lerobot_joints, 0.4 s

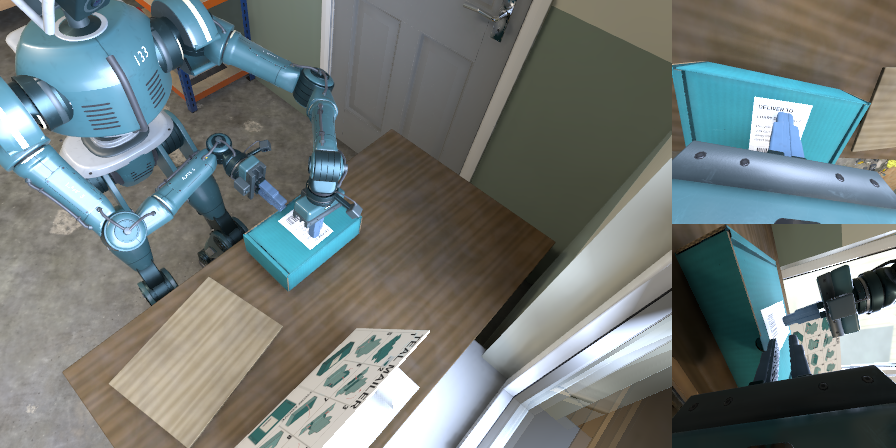R joints 46 -9 -94 93 -32 -98 -3, 427 150 97, 98 8 -21, 21 0 98, 15. L joints 68 32 -63 81 75 -95 42, 537 158 86, 1 -15 -99, -2 -99 15, 0. Torso joints 361. Base. Camera 956 -264 986, -37 43 -82, 71 70 5
{"right_j1.pos": 46.4, "right_j2.pos": -8.5, "right_j3.pos": -93.8, "right_j4.pos": 93.3, "right_j5.pos": -31.5, "right_j6.pos": -97.5, "right_j7.pos": -2.9, "right_grip.pos": 14, "left_j1.pos": 68.0, "left_j2.pos": 31.5, "left_j3.pos": -63.3, "left_j4.pos": 80.8, "left_j5.pos": 74.8, "left_j6.pos": -94.9, "left_j7.pos": 42.5, "left_grip.pos": 0, "t1.pos": 361.4, "forward.pos": 0.0, "left.pos": 0.0, "turn_left.pos": 0.0}

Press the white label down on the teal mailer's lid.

{"right_j1.pos": 46.9, "right_j2.pos": 1.9, "right_j3.pos": -89.7, "right_j4.pos": 110.9, "right_j5.pos": -26.6, "right_j6.pos": -102.7, "right_j7.pos": -8.7, "right_grip.pos": 25, "left_j1.pos": 67.7, "left_j2.pos": 31.5, "left_j3.pos": -63.5, "left_j4.pos": 80.4, "left_j5.pos": 74.7, "left_j6.pos": -94.7, "left_j7.pos": 42.2, "left_grip.pos": 0, "t1.pos": 360.6, "forward.pos": 0.0, "left.pos": 0.1, "turn_left.pos": 0.0}
